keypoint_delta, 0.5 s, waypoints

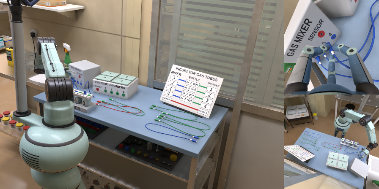R -474 822 1986, 71 52 47, -27 82 -50, 8, tips 0 -13 145, 9 6 145, -10 6 145. Base. Camera 897, 2 42 91, 100 -5 0

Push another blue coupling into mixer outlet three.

R498545500491481525493491523t500516491i476486482m524486483 B500500500
